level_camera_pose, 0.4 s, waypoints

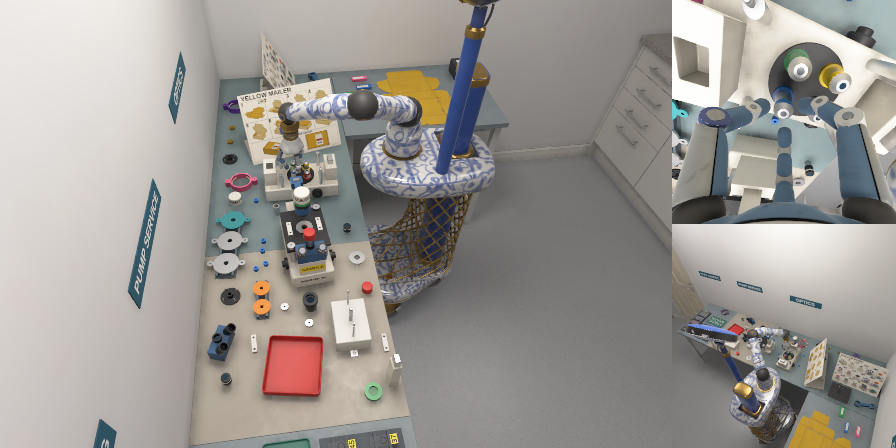R -167 1151 1327, 0 100 0, 100 0 -5, 36, tips 0 -26 146, 23 13 147, -22 13 146. Base. Camera 2093, 0 75 66, 100 0 0
R458788582500600500600500495036t500500500i500500500m500500500 B500500500

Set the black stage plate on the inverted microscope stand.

R458786582500600500600500495036
